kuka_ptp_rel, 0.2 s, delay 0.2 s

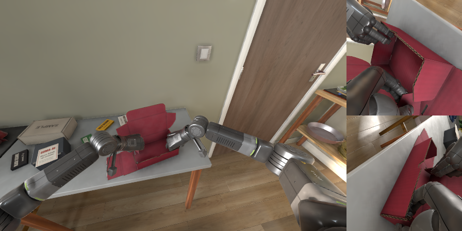R joints 54 43 -63 101 68 -59 -52, 497 -135 833, 42 -13 -90, -2 99 -16, 5, tips 15 35 122, 23 54 123, 6 56 122, -10 43 56, -22 42 51. L joints 55 33 -64 97 55 -53 -43, 532 63 839, 52 9 -85, -4 100 8, 0, tips 17 -39 124, 21 -55 125, 7 -48 124, -10 -43 56, -22 -42 51. Torso joints 288. Base. Head -14 37. Camera 97 -20 1389, 75 -19 -63, -24 -97 1

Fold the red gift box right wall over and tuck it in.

R: PTP_REL {A1 -0.74, A2 0.36, A3 0.55, A4 -1.76, A5 4.37, A6 1.56, A7 -5.95}
R: GRIP(7.0)
R: SET_thumb({thumb_x -1.1, thumb_y -6.1, thumb_z 1.0})
R: SET_index({index_x 0.1, index_y 4.2, index_z 0.3})
R: SET_middle({middle_x 0.8, middle_y 3.9, middle_z 1.8})
